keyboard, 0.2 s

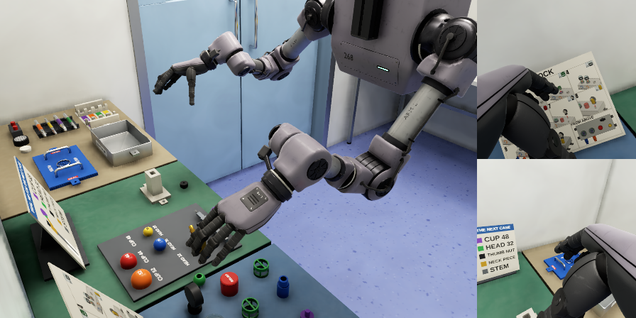R -204 489 1211, -34 83 -45, -93 -23 28, 96, tips 15 -12 123, 26 105 124, 5 106 125, -16 106 122, -40 102 103. L -44 533 604, -40 92 5, 73 28 63, 96, tips 15 12 123, 26 -105 124, 5 -106 125, -16 -106 122, -40 -102 103. Base. Camera 819, -1 51 86, 100 1 0

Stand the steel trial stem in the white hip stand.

B 0 0 2.3
